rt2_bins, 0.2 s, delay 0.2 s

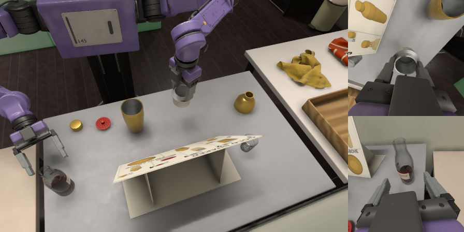R 603 -182 90, 83 36 -43, 41 -91 1, 90. L 474 273 181, 0 0 -100, -89 -45 0, 57. Base. Camera 934 114 738, -54 16 -83, 22 97 4

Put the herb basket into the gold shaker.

0 128 128 128 128 128 128 10 128 94 139 128 128 128 128 128 128 128
